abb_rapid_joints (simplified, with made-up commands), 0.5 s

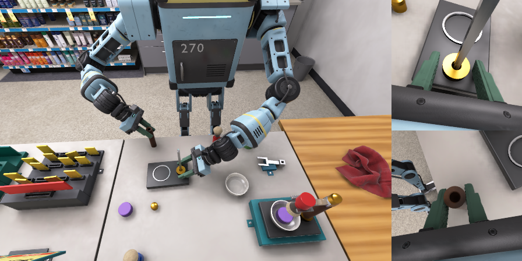R joints 5 56 -11 122 -97 68 -51, 324 -249 899, 12 63 -77, 98 -20 -1, 25. L joints 69 10 -91 64 -67 29 -62, 478 -124 835, 5 -82 -58, -100 -7 1, 49. Torso joints 503. Base. Camera 816 -91 1491, -64 5 -77, 7 100 0
T_ROB_R: MoveAbsJ [4.8,55.9,-10.8,122.4,-97.5,67.7,-51.1], v10, fine, tool0;
T_ROB_R: g_MoveTo 24.7;
T_ROB_L: MoveAbsJ [68.8,9.8,-91.1,64.3,-66.9,28.8,-62.0], v10, fine, tool0;
T_ROB_L: g_MoveTo 49.3;
Set_torso [503.5];
Set_base [0.0,0.0,0.0];

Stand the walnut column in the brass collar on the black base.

T_ROB_R: MoveAbsJ [7.5,57.9,-8.8,126.1,-94.9,70.5,-46.3], v80, fine, tool0;
T_ROB_R: g_MoveTo 19.7;
T_ROB_L: MoveAbsJ [71.7,17.7,-92.2,73.9,-67.8,29.1,-58.0], v100, fine, tool0;
T_ROB_L: g_MoveTo 46.3;
Set_base [-0.1,0.1,0.0];
